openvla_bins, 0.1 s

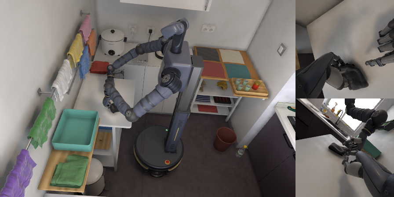R -310 -40 1842, -7 91 42, 9 42 -90, 0, tips 32 78 94, 29 110 121, 5 40 64, -10 38 59, -22 37 55. L -286 51 1735, 48 49 73, 85 -48 -23, 29, tips 15 -16 124, 15 -77 125, 7 -44 74, -10 -40 66, -21 -39 60. Base. Camera 1370, 9 -68 -73

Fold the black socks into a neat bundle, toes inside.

128 128 128 128 128 128 0 128 128 128 128 128 128 128 128 128 128 128 128 128 128 128 127 128 128 128 128 128 59 128 128 128 128 128 128 128 128 128 128 128 128 128 128 128 128 128 128
